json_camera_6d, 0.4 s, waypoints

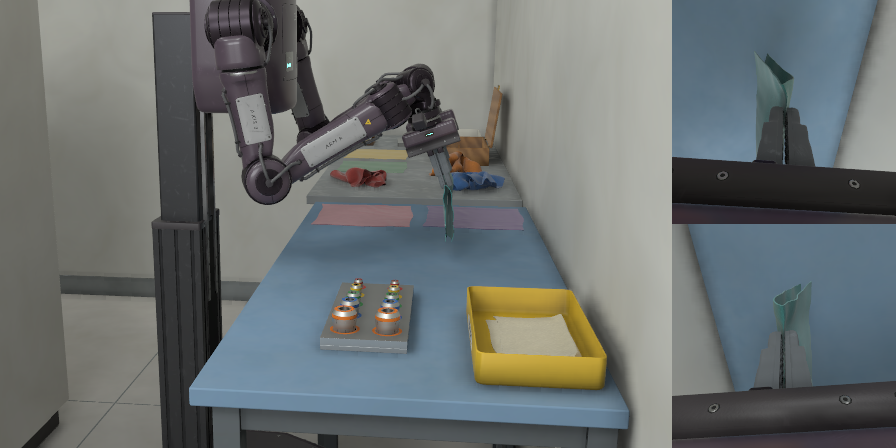R 228 -89 1721, 33 93 17, -93 30 19, 2. L 251 -131 1895, 33 93 17, 93 -30 -19, 2. Base. Camera 493, 0 -97 -23
{"right": {"position": [0.228, -0.089, 1.721], "rotation": [-0.128, 0.223, -0.966, -0.935, 0.299, 0.192], "gripper": 0.002}, "left": {"position": [0.251, -0.131, 1.895], "rotation": [0.127, -0.227, 0.966, 0.934, -0.301, -0.194], "gripper": 0.002}, "base": [0.000, 0.000, 0.000]}

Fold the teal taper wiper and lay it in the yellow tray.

{"right": {"position": [0.228, -0.089, 1.721], "rotation": [-0.127, 0.226, -0.966, -0.934, 0.300, 0.193], "gripper": 0.000}, "left": {"position": [0.251, -0.131, 1.894], "rotation": [0.128, -0.230, 0.965, 0.933, -0.302, -0.195], "gripper": 0.000}, "base": [0.008, -0.088, -0.030]}
